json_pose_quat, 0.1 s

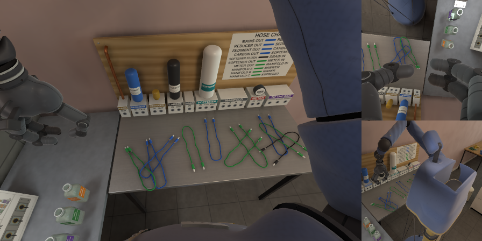R 408 243 528, 0 0 -100, 0 100 0, 25, tips 0 -24 159, 15 23 160, -15 23 160. Base. Head -9 51. Camera 132 -14 883, 62 -10 -78, -16 -99 0
{"arm": {"position": [0.408, 0.243, 0.528], "rotation": [0.001, 0.000, -1.000, -0.001], "gripper": 0.025, "thumb": [0.000, -0.024, 0.159], "index": [0.015, 0.023, 0.160], "middle": [-0.015, 0.023, 0.160]}, "base": [0.000, 0.000, 0.000], "head": [-0.157, 0.891]}

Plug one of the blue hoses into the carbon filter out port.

{"arm": {"position": [0.413, 0.237, 0.521], "rotation": [0.001, 0.000, -1.000, 0.000], "thumb": [0.000, -0.024, 0.158]}, "head": [-0.156, 0.891]}
